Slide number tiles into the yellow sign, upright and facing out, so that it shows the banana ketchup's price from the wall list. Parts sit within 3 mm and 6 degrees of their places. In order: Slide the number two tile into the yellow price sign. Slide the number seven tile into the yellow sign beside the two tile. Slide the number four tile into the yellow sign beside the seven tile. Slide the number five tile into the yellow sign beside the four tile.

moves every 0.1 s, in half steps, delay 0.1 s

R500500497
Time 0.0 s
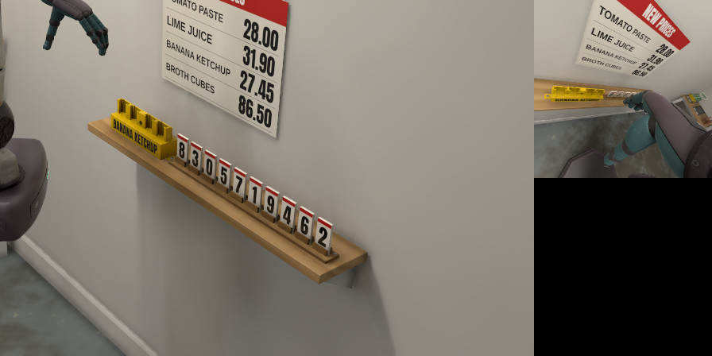C528 R405649670500600500600500508096t515488623i521606624m504606625r487607622l472604602e384568581

R500504497
R500518497e501518501
R500536497e501536501
R500556497e501552504
R501566499e501558504
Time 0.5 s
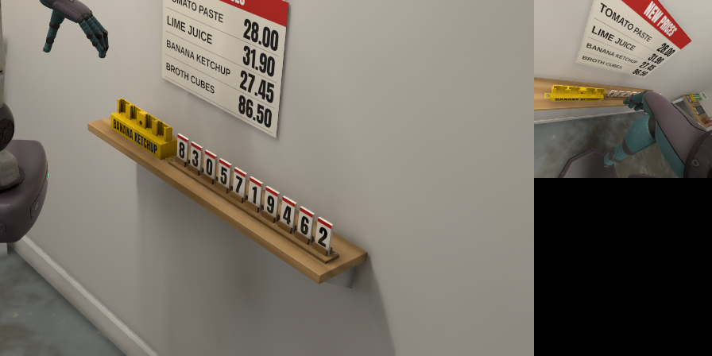C528 R405652670500600500600500509096t515488623i521606624m504606625r487607622l472604602e384570582

R501566499e501560504
R500562497e500560503
R500554497e500560500
R499540499e499556496
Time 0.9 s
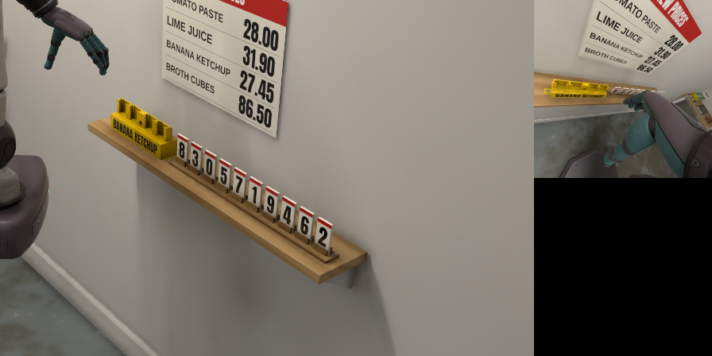C528 R405662670500600500600500509096t515488623i521606624m504606625r487607622l472604602e385579582

hold
hold
R500502497
hold
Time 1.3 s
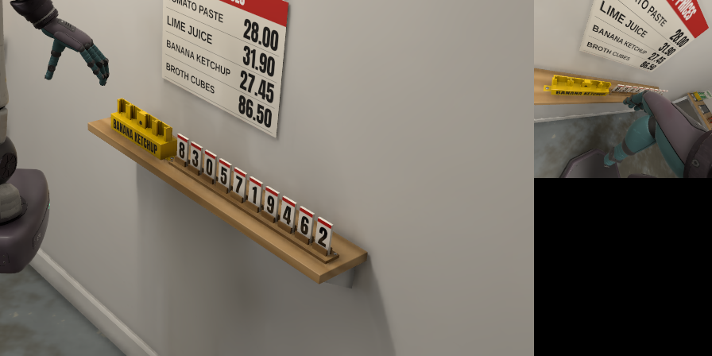C528 R405667670500600500600500509096t515488623i521606624m504606625r487607622l472604602e384585581

hold
hold
Ri501500500r500494501l500499500
Ri502500500m501500500r500467498l502482507
Rm502500500r502438474l505451500
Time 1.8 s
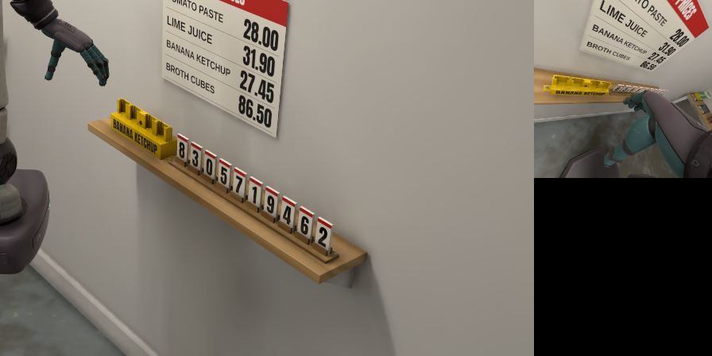C528 R405667670500600500600500509096t515488623i522605624m504606625r487603622l472603603e384586581

Rm502500500r502444453l507437475
Ri501500500r503468451l505455455
Rr502492471l503482458
Rr500499490
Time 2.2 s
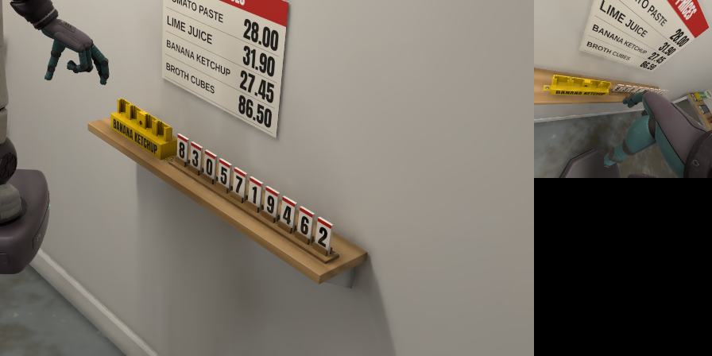C528 R405667670500600500600500508096t515488623i523605624m506606625r490540575l478538573e384586581

Rl501500496
R508500494t500510501i500486501m500489500r500501496l501501497
R525502483500498500500t500512501i500485501m500488500
R552506467500496500500t500513501i500487500m500488500r500500497l500501498
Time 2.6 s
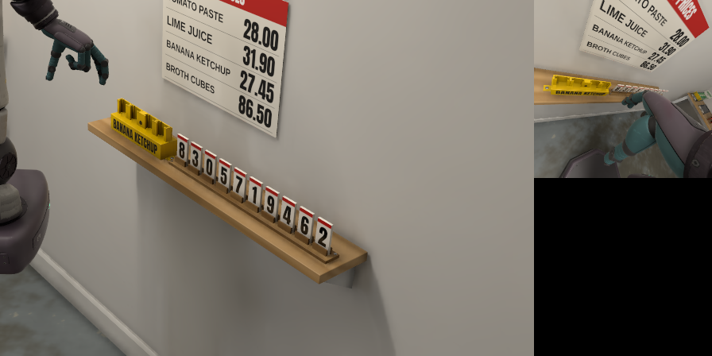C528 R405667670500600500600500509091t515493624i524597626m506601625r490540568l479539561e384586581

R578508451500494500500t500512500i500489500m500488500
R601512439500492500500t500513500i500488500m500488500
R616512431500488500500t500512500i500488500m500488500
R626514424500486500500t500512500i500489500m500488500
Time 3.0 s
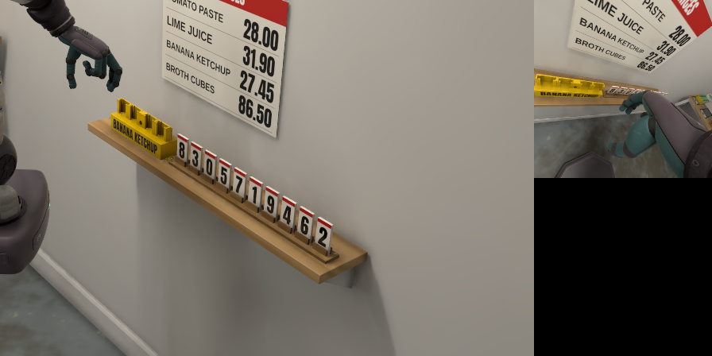C528 R417668663500600500599500512060t515509624i524582626m506585625r490540566l479539560e382585575

R630514423501484499500t500511500i500488500m500488500
R632514419501484499500t500510500i500495500m500488500
R632514419501482499500t500509500i500494500m500495500
R632514419501482499500t500503500m500495500
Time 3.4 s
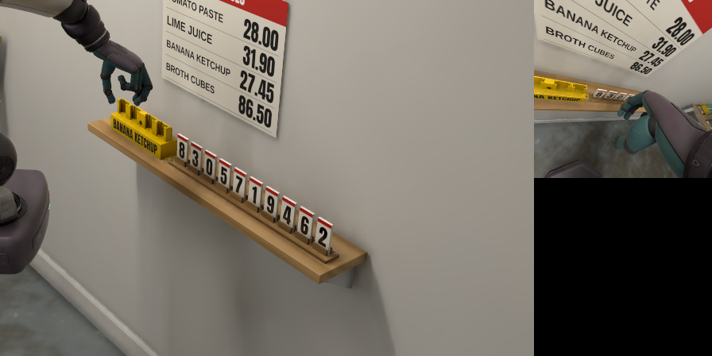C528 R436671652499600500598501520035t515521624i524570626m506571626r490540566l479539560e377586569

R632514419501480499500t500503500
R633514420501480499500t500502499m500497499
R633514420500480497500t501508498i500496499m500495498r500500498l500500498
R633516420500480497500t500502500i500499500m500499500r500500499l500500499
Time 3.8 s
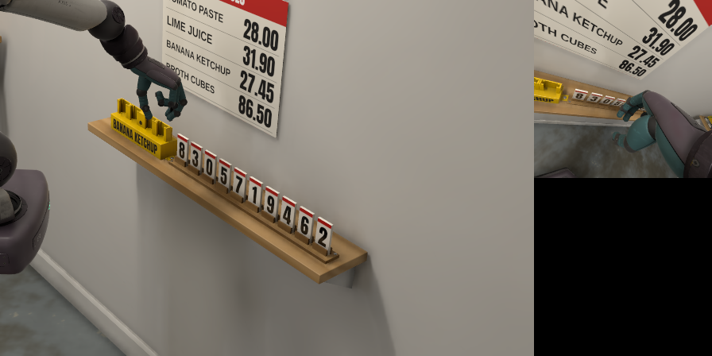C528 R457673640499600500595501530027t515526624i524567626m506567625r490540566l479539560e375586569

R634516418500478497500t500505499i500497499m500498499r500500498l500500499
R633516417500478497500t499497501i500502500m500502501r500500501l500500501
R636514417500478497500
R636514417500478497500t500497501
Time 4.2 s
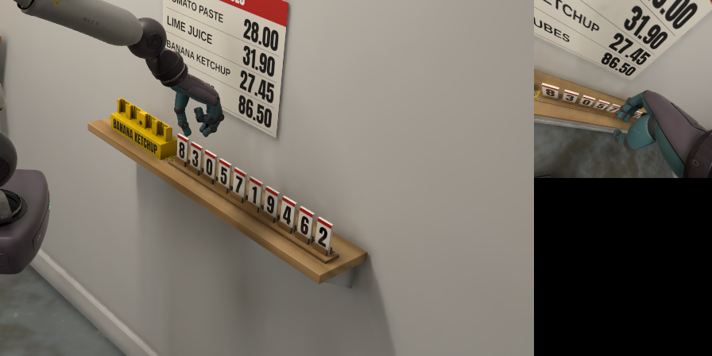C528 R477676629499600500591501540022t515529624i524566625m506566625r490540565l478539559e382585576

R634514418500478497500
R634514418500478497500
R633514420500478497500
R632514421501478499500
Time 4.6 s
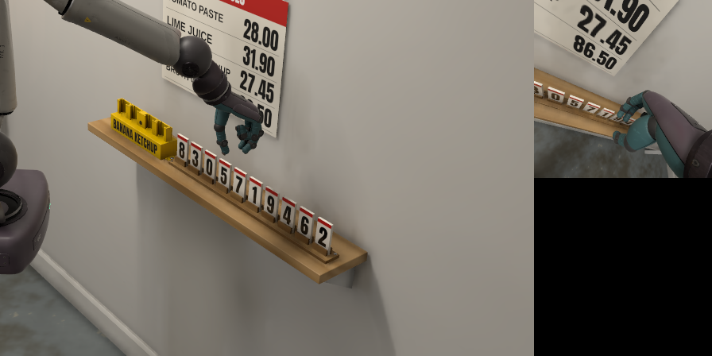C528 R497678617499600500587501550026t515526624i524567625m506567625r490540566l478539559e396587584

R630514420501480499500
R630516420501482499500
R630516420501482499500e627554486
R626520421501484499500e623562482
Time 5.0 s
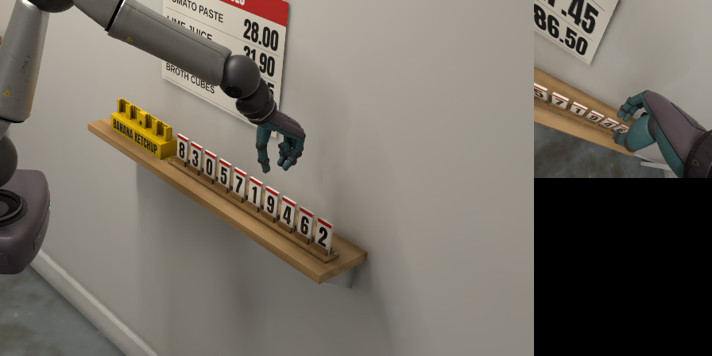C528 R518681605499600500581501559026t515526624i524567625m506567625r490540566l478539559e415592585

R618526427501486499500
R602536435501488499500
R584546448500490497500
R560552461499492499500
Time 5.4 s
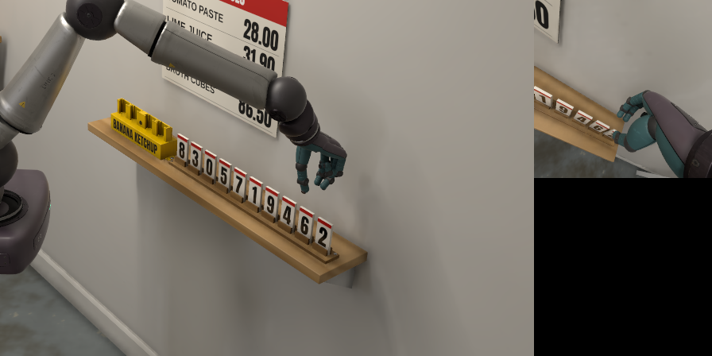C528 R536685595499600500576500565026t515526624i524567625m506567625r490540566l478539559e433602582

R536552477
R518544487500496500500
R507534496
R501522496
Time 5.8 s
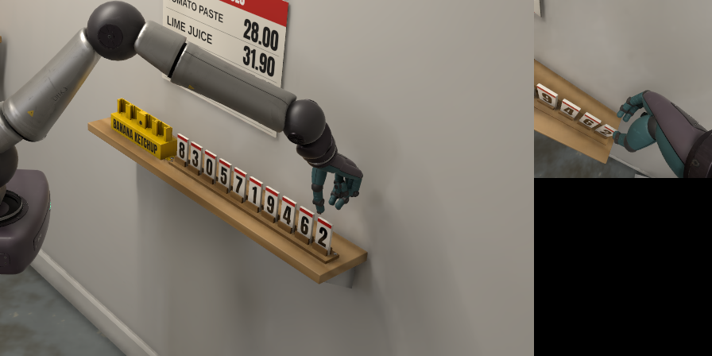C528 R542693591499600500574501567026t515526624i524567625m506567625r490540566l478539559e442609579

hold
hold
hold
hold
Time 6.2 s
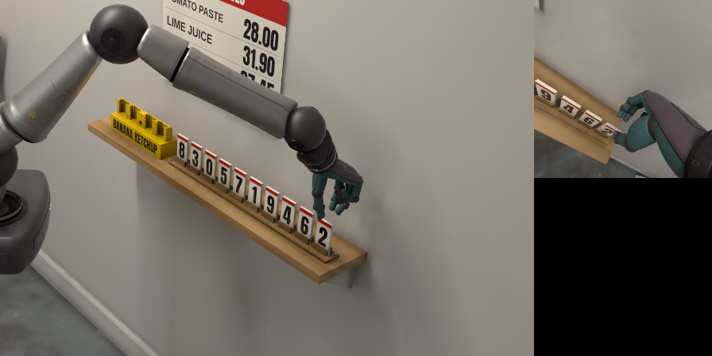C528 R543695591500600500574500567026t515526624i524567625m506567625r490540566l478539559e443610578

hold
hold
R497498500
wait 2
R496514499t500506500i500496500m500495500
R496530499500500497500
R497544497i500496500
R499546499t500505500i500496500m500495500
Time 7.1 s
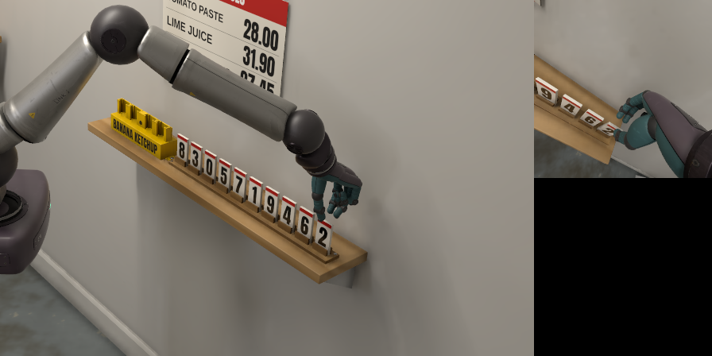C528 R542697591500600500574500568017t515531624i524564625m506563625r490540566l478539559e443610578

R499536499t500504500i500496500m500495500
R499524499t500504500i500496500m500495500
Rt500504500i500496500m500495500
Rt500504500i500496500m500495500
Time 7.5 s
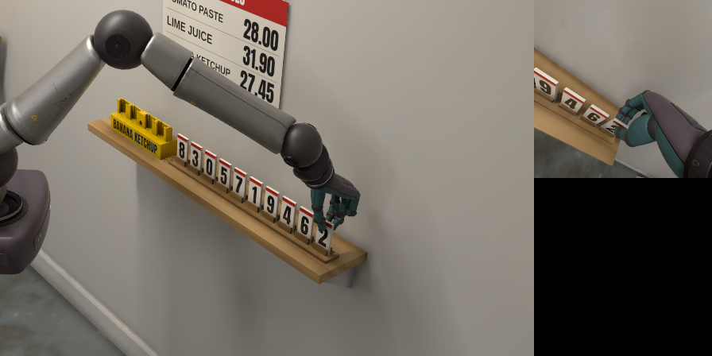C528 R542703591501600500574500567008t515536624i524559625m506558625r490540566l478539559e445612577

Rt500504500i500496500m500495500
R497500500t499500500i500495500m501500500
Rt500500499i500495500m500501499
Rt500503499i500499500m500498499
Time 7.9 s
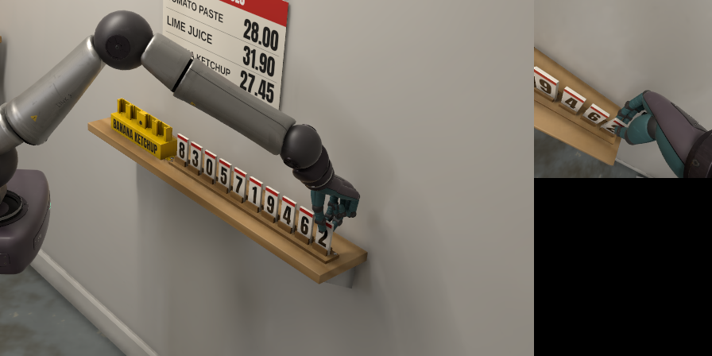C528 R542703591501600500574499568004t515536625i524555626m506555626r490540566l478539559e445612577

Rt500505499m500497499r500500499l501500499
Rr500500498
hold
Rt501504499l500500499
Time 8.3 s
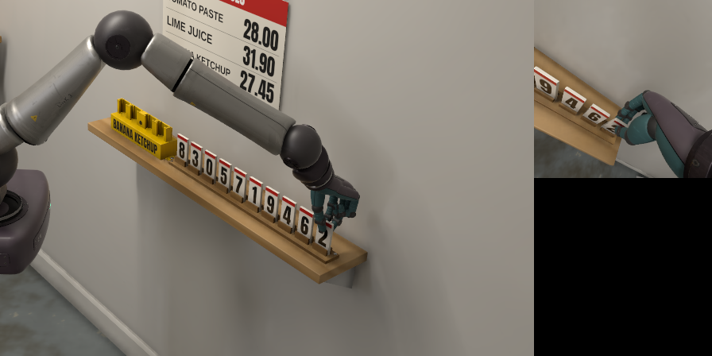C528 R542703591501600500574500568003t515537625i524555626m507555626r490540565l479539559e445612577

R499496499
R499482499
R499464499
R499432499
R496404501
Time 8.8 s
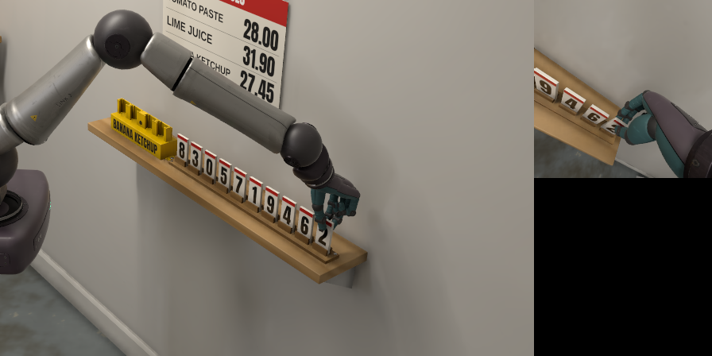C528 R542702591501600500574500567003t515537625i524556626m507555626r490540564l479539558e445612577

R485384513e461464520
R468382530
R443408559
R421440582
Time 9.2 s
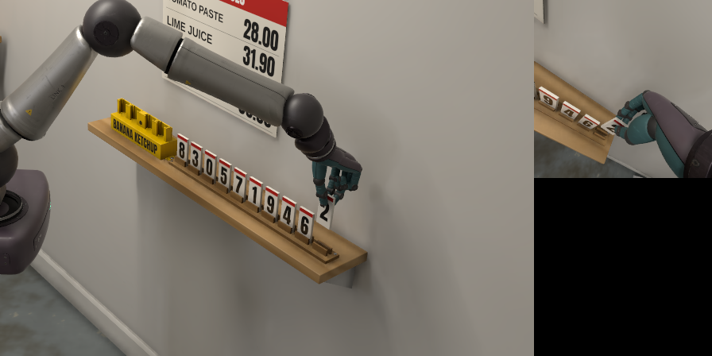C528 R541687592501600500574499568003t516537625i524556626m507555626r490540564l479539558e439606579

R407470599500498500500
R399488608
R396496611
R394498612
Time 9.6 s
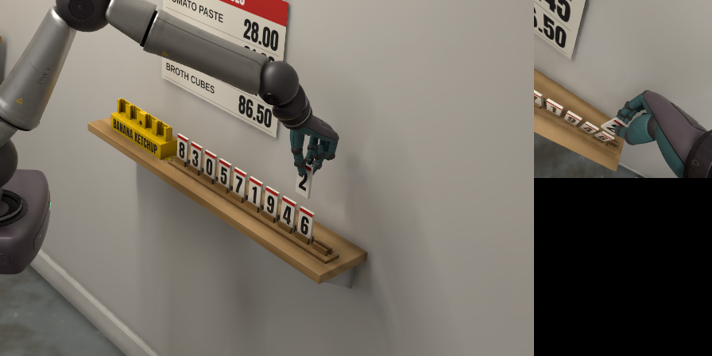C528 R529679606501600500574499568003t516537625i524556626m507555626r490540564l479539558e427598584

R394498612500498500500
R393498611
R393498611
R394500609500498500500
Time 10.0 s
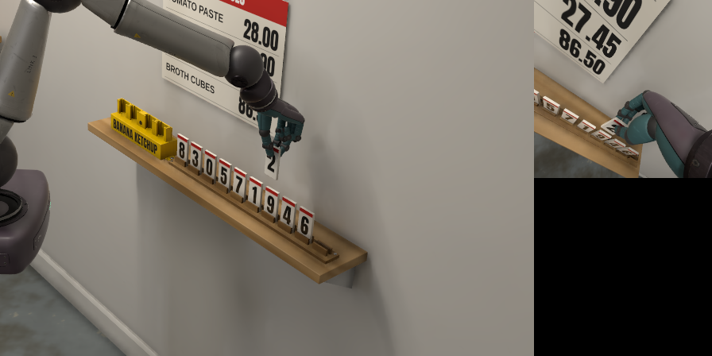C528 R513679623501600500573499568003t516537625i524556626m507555626r490540564l479539558e415592588

R396500611
R396500611
R396498611503498500500
R393498611
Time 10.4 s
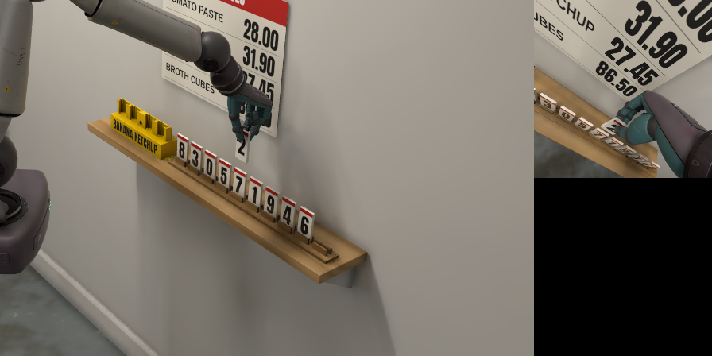C528 R497680640501600500573499569003t516537625i524556626m507555626r490540564l479539558e405589590

R393498611
R393498611500498500500
R396498611
R396498611500498500500e460500530
